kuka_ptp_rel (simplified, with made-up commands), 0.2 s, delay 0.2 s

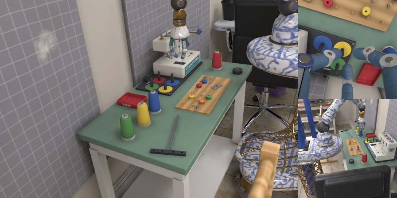R joints -25 40 12 89 -10 52 -37, 490 289 958, 0 0 -100, 20 98 0, 23, tips 0 -19 146, 17 10 146, -17 10 147. Torso joints 585. Base. Camera -97 1457 1470, 49 -71 -50, -85 -52 -10

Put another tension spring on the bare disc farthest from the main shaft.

PTP_REL {A1 -4.23, A2 2.22, A3 0.29, A4 1.43, A5 -1.27, A6 -3.21, A7 2.77}
GRIP(23.2)
